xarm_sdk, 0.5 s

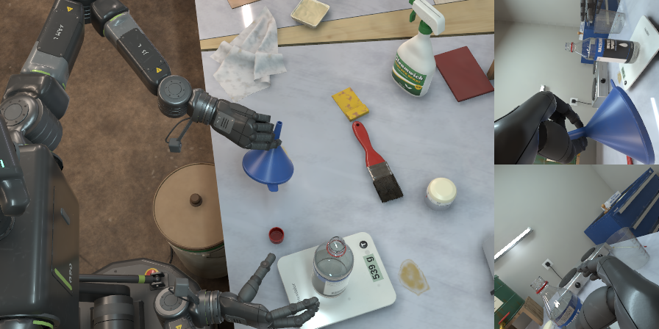R 476 -93 198, 85 53 -5, 53 -84 13, 96, tips 15 -12 123, 21 106 124, 4 107 125, -13 107 122, -28 104 102. L 491 217 193, 80 9 -59, -37 85 -38, 3, tips 15 -34 124, 19 -60 125, 6 -44 66, -9 -41 58, -21 -40 53. Camera 427 -381 1231, 0 46 -89, 99 -13 -7
right.set_servo_cartesian([475.9, -93.0, 198.3, 110.8, -82.0, 101.3])
right.set_gripper_position(850)
right.move_thumb(14.7, -12.1, 123.0)
right.move_index(21.3, 106.2, 124.0)
right.move_middle(4.0, 106.5, 125.0)
right.move_ring(-12.7, 106.8, 121.8)
right.move_little(-28.3, 104.5, 102.2)
left.set_servo_cartesian([491.4, 217.2, 192.9, -147.3, 45.6, -131.5])
left.set_gripper_position(28)
left.move_thumb(15.1, -33.6, 124.1)
left.move_index(19.1, -59.8, 125.4)
left.move_middle(6.3, -43.7, 65.6)
left.move_ring(-9.5, -40.6, 58.2)
left.move_little(-21.3, -40.4, 53.1)

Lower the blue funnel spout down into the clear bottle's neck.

right.set_servo_cartesian([472.5, -93.7, 200.0, 109.1, -82.3, 101.9])
right.move_thumb(14.6, -12.0, 123.0)
right.move_index(21.3, 106.5, 123.9)
right.move_ring(-12.6, 106.4, 121.8)
right.move_little(-27.7, 104.0, 102.5)
left.set_servo_cartesian([508.4, 155.2, 258.6, -136.7, 2.9, -127.7])
left.set_gripper_position(0)
left.move_thumb(20.4, -56.4, 115.6)
left.move_index(19.8, -37.1, 115.5)
left.move_middle(6.3, -44.2, 63.2)
left.move_ring(-10.0, -41.4, 57.0)
left.move_little(-21.2, -41.1, 51.5)
